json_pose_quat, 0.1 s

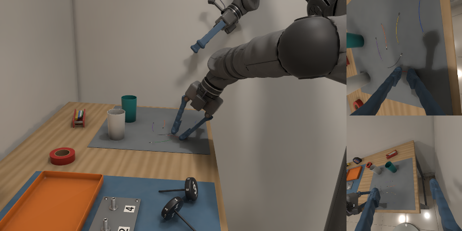R 349 -521 237, 74 7 -67, -15 -95 -28, 124. L 483 -245 20, 38 -30 -87, -68 55 -49, 13. Camera 734 589 403, -25 -90 -35, -97 25 5
{"right": {"position": [0.349, -0.521, 0.237], "rotation": [0.097, -0.905, 0.128, -0.395], "gripper": 0.124}, "left": {"position": [0.483, -0.245, 0.020], "rotation": [0.110, -0.418, 0.873, -0.225], "gripper": 0.013}}

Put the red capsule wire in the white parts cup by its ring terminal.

{"left": {"position": [0.462, -0.228, 0.018], "rotation": [0.076, -0.358, 0.911, -0.190], "gripper": 0.014}}
